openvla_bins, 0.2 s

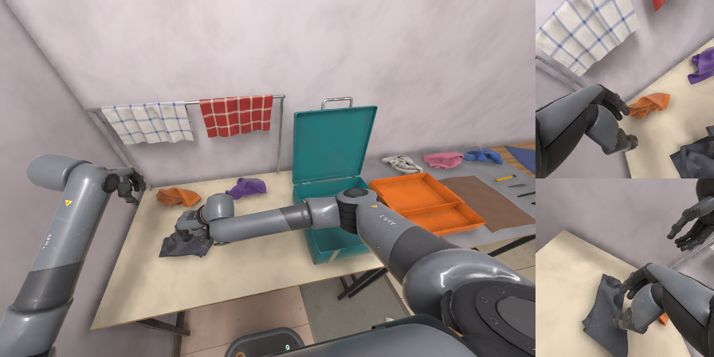R -264 201 626, -15 68 72, -97 -23 2, 38, tips 17 20 123, 26 74 125, 6 74 125, -15 74 121. L -426 50 580, 0 70 71, 19 70 -69, 40, tips 17 -18 124, 26 -75 125, 6 -75 125, -15 -75 121. Base. Head -10 45. Camera 683, 0 -71 -71

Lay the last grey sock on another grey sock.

151 124 125 127 139 128 107 128 128 128 128 128 128 128 128 128 128 128 128 128 128 128 128 128 128 107 128 128 128 128 128 128 128 128 128 128 128 128 128 128 128 128 128
